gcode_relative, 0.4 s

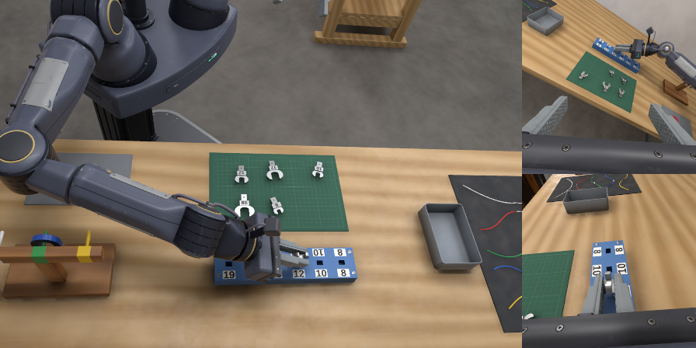R 675 -284 60, 66 54 -53, 64 -77 0, 13. L 384 85 274, 52 -65 -56, -55 -75 36, 110. Camera 714 -632 806, -23 50 -83, 80 58 13

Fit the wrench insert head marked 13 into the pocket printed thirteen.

T1 G91 G1 X-26.5 Y-21.7 Z10.6 A0.0 B0.0 C0.0 S0.0
T2 G91 G1 X0.0 Y-0.1 Z0.0
